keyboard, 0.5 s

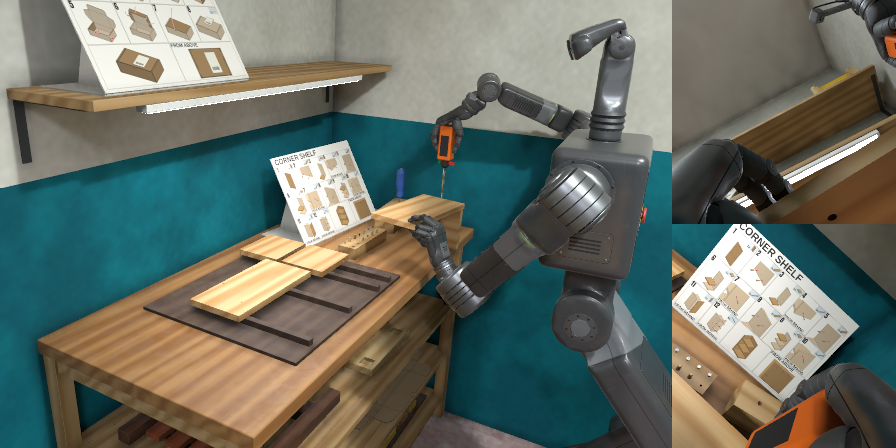R 353 369 1771, -2 100 1, -87 -2 50, 36, tips 15 19 124, 20 71 125, 5 71 126, -12 68 122, -28 67 109. L 237 542 1532, -73 -20 65, -16 98 13, 11, tips 14 -35 123, 23 -61 124, 3 -60 125, -10 -43 56, -22 -42 51. Base. Camera 689, 1 34 94, 100 -3 0

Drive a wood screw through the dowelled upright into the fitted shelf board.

R> f5 s1 x15 L> s1 x10 thumb -1 0 0 middle 0 1 0
